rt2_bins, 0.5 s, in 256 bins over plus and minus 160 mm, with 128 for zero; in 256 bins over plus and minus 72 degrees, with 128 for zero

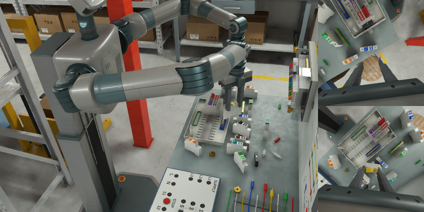R 608 80 156, 0 0 -100, 81 59 0, 44. L 599 419 112, -1 0 -100, -89 46 1, 58. Base. Camera 624 -989 977, -25 76 -61, 97 24 -9

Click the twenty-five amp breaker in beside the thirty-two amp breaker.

0 65 175 107 128 128 74 193 128 128 128 128 128 128 139 128 128 128
